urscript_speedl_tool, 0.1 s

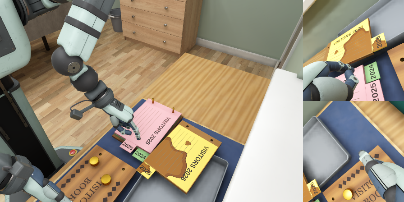R -152 432 224, 68 35 65, 4 86 -51, 25, tips 46 87 62, 22 121 81, 3 129 86, -15 122 82. L -87 505 400, -5 100 -7, -99 -4 12, 0, tips 27 -66 79, 25 -92 102, 4 -34 54, -8 -31 49. Base. Camera 595, 0 68 73, 100 -1 0

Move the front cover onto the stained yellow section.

speedl(in_tool([-0.083, 0.050, -0.130, 0.02, -0.03, -0.01]), a=5) # right
rq_move(176) # right
set_thumb([0.000, 0.000, 0.000]) # right
set_index([0.000, 0.000, 0.000]) # right
set_middle([0.000, 0.000, 0.000]) # right
set_ring([0.000, 0.000, 0.000]) # right
speedl(in_tool([0.060, 0.149, 0.042, 0.01, 0.00, -0.04]), a=5) # left
rq_move(255) # left
set_thumb([0.000, 0.000, 0.000]) # left
set_index([0.000, 0.000, 0.000]) # left
set_middle([0.000, 0.000, 0.000]) # left
set_ring([0.000, 0.000, 0.000]) # left
set_base([0.000, 0.000, 0.00])
